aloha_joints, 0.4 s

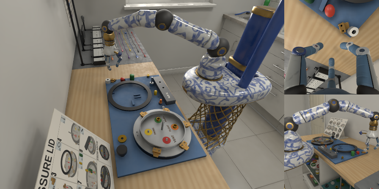R joints 12 62 -30 53 28 71 -41, 626 -260 91, 1 0 -100, 100 6 1, 53, tips 0 -34 147, 30 17 146, -30 17 147. Torso joints 525. Base. Camera 675 700 639, -20 -74 -64, -97 25 3
[0.211, 1.078, -0.526, 0.925, 0.495, 1.234, -0.711, 0.37, 0.000, -0.034, 0.147, 0.030, 0.017, 0.146, -0.030, 0.017, 0.147, 0.525, 0.000, 0.000, 0.000]

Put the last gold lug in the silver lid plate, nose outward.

[0.075, 1.066, -0.523, 1.064, 0.515, 1.121, -0.531, 0.35, 0.000, -0.032, 0.147, 0.028, 0.016, 0.146, -0.029, 0.017, 0.146, 0.525, 0.000, 0.000, 0.000]
